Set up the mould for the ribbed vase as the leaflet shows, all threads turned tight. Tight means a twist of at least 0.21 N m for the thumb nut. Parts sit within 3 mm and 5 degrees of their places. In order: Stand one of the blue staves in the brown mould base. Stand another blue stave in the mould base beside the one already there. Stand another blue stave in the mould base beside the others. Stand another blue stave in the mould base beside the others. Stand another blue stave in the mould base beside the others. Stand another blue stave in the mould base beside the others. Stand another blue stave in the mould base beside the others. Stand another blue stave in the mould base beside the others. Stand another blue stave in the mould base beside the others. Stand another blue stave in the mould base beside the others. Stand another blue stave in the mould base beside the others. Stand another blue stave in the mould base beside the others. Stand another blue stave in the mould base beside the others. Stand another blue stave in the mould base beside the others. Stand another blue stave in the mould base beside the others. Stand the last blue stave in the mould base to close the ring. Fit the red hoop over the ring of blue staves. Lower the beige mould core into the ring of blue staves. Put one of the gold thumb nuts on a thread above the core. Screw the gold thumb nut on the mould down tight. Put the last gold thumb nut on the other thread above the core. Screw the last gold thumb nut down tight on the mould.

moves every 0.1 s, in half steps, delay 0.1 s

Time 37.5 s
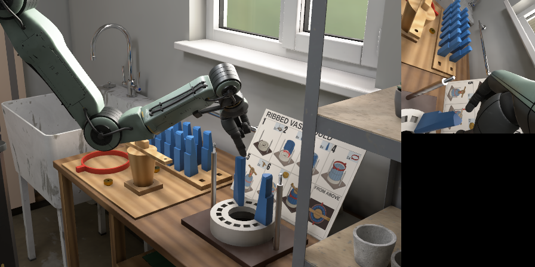C520 R534635602535594497494506600022t519527648i520585650m508552590r487549579e442612577

R500538504501498502500t501504500i501494500
R499540503
R499536498t500504500i500494500
R499528498t500503500i500494500
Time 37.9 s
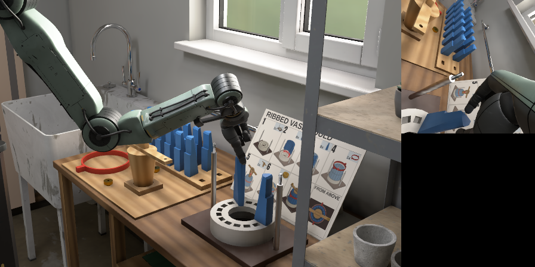C520 R534642603534594498492505600017t520530648i521580650m508552590r487549579e440613577

R498514501t500503500i500494500
Rt500503500i500497500
R500500500t500501500i500498499
Rt501508498i502491497m500500498r500500499
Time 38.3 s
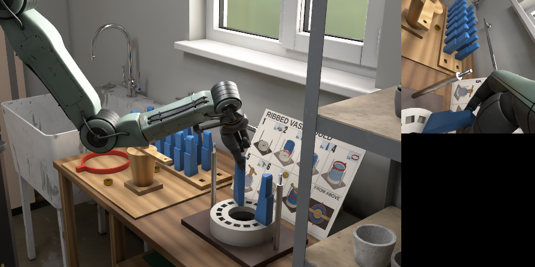C520 R534646603534594498492505600012t520532649i521575651m508552590r487549579e439613578

Rt501515496i502484495m500499496r500500496
Rt502520494i504480493
Ri503480493m500500496r500500496
Rm500500496r500500497
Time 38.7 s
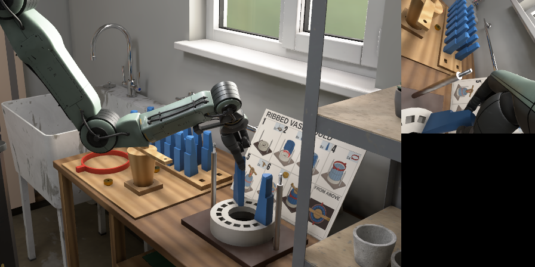C520 R534646603534594498492505600009t520534648i521574650m508552586r487549576e439613577

Rm500500496r500500497
R500498500m500500496r500501497
R500490500
R500480500m500500496r500501497
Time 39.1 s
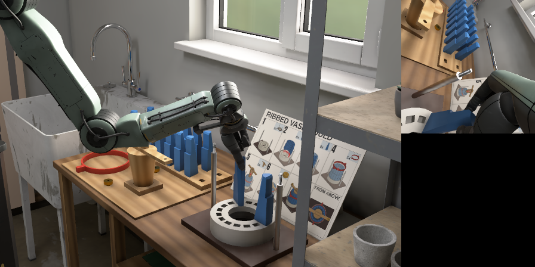C520 R534646603534594498492505600009t520534648i521573650m508552581r487549572e439613577

R500472500
R500472500m500501497r500501497
R500472500500502500500
R502474496500508500500
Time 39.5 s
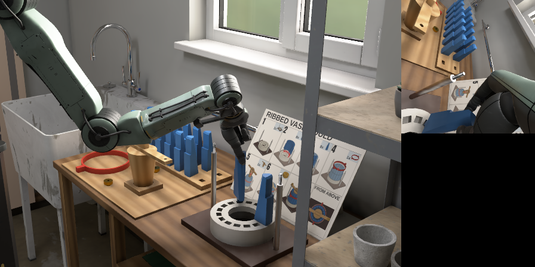C520 R534641603534594498492505600009t520534648i521573650m508552577r487550569e440613577

R506480494500518500500m500501499r500501499
R511488491500530500500
R515496486500542500500
R518500483500550500500
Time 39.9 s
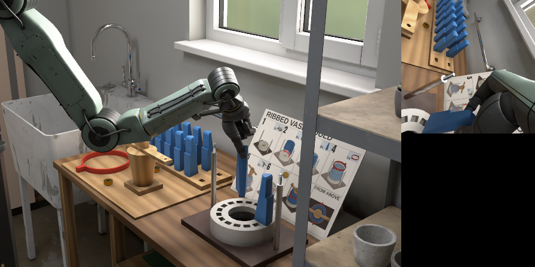C520 R535637601534594493506505600010t520534648i521573650m508554576r487552567e440613578

R520500483499554498500
R522500482499556498500
R523502480499556498500
R525502479499558498500
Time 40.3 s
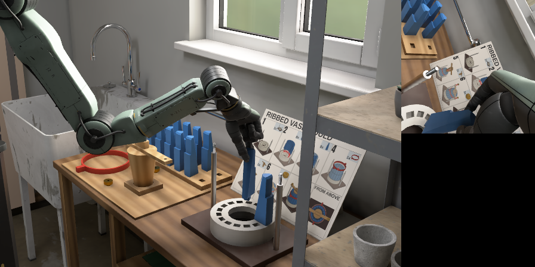C520 R539637596528594480545505589010t520534648i521573650m508554576r487552567e436615579

R524502481500558500500
R523502480500558500500
R525502479497558499500
R525502479497558499500
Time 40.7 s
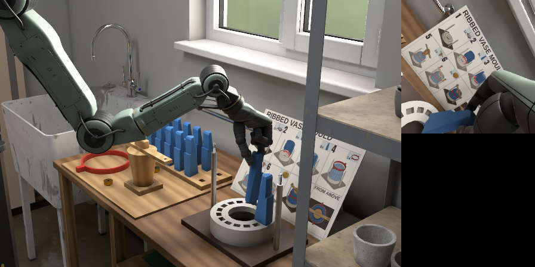C520 R544638591516594471579505561010t520534648i521573650m508554576r487552567e436615582

R526500480499558498500
R525502479499558498500
R523502480497554499500
R523502480497550499500
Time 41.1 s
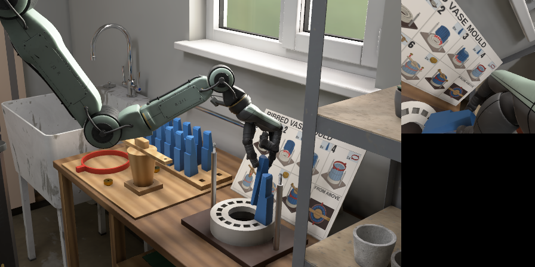C520 R549639586502594467598506521010t520534648i521573650m508554576r487552567e440613586

R519500484497542499500
R513500487497534499500
R510500489500526500500
R508500493500518500500
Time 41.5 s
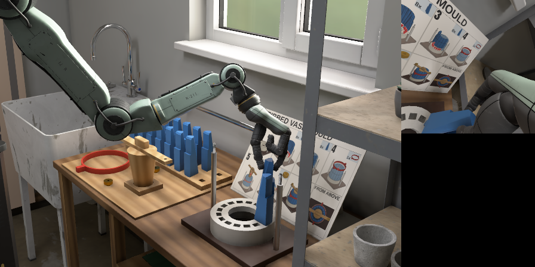C520 R553639582491594467599505488010t520534648i521573650m508554576r487552567e446608588

R504498495500512500500
R503498498500508500500
R502498499
hold
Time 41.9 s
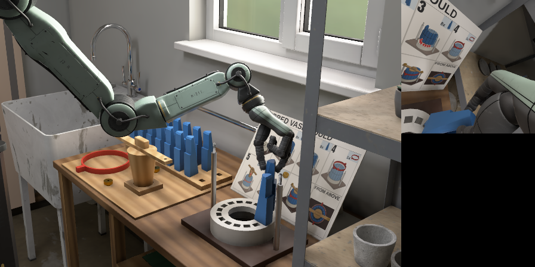C520 R554639581487594468597506478010t520534648i521573650m508554576r487552567e449606589

hold
R499500498497504499500
R498502497497508499500
R497502495499510498500
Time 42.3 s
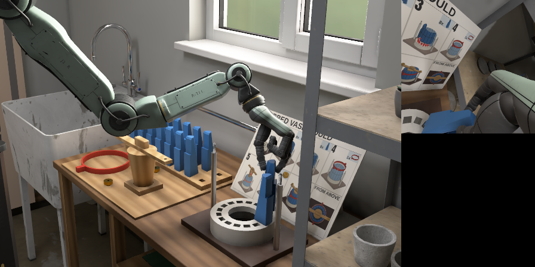C520 R554639580487594468597505475010t520534648i521573650m508554576r487552567e449606589

R497502495499510498500
R497502495497510499500
R500502496498510501500
R499504498
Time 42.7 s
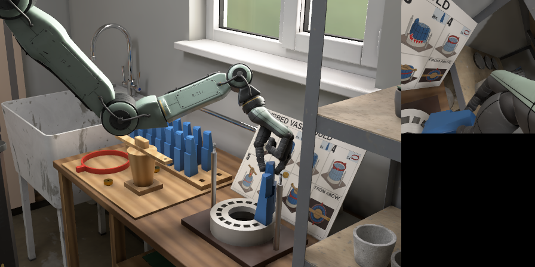C520 R553640579485593468595504468010t520534648i521573650m508554576r487552567e450606590

R499506498
R499508498
R500508500
R500508500
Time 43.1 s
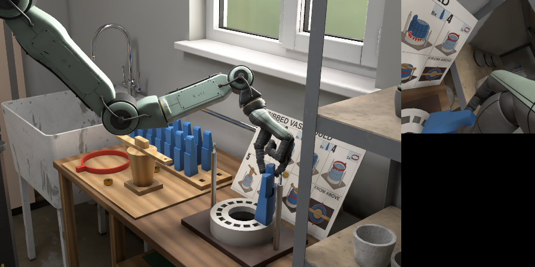C520 R553642579484593468594505467010t520534648i521573650m508554576r487552567e450606590

R498508501
R498508501
R500508500
hold
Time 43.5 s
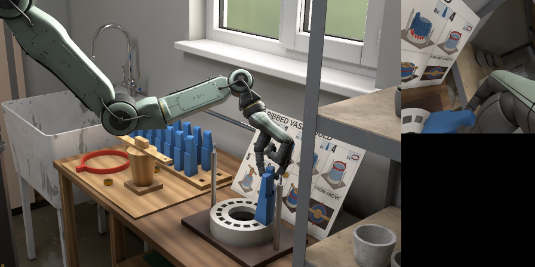C520 R553644579484593468594505467010t520534648i521573650m508554576r487552567e450606590

hold
hold
R500506500499500498500
R500514500t502515496i502486496
R498512501t501505499i501495499
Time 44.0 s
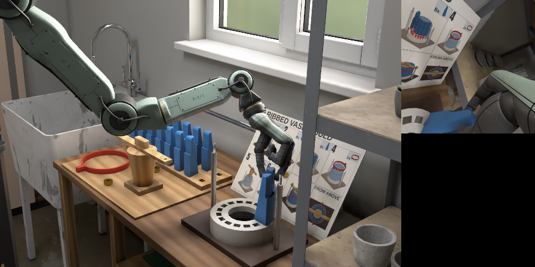C520 R553645579485593468594504467010t520534648i521573650m508554576r487552567e449606590

Rt500499500i500500499
R500502500i500500499
R500500500t500499500i500500499
R500486500t500499500i500501500
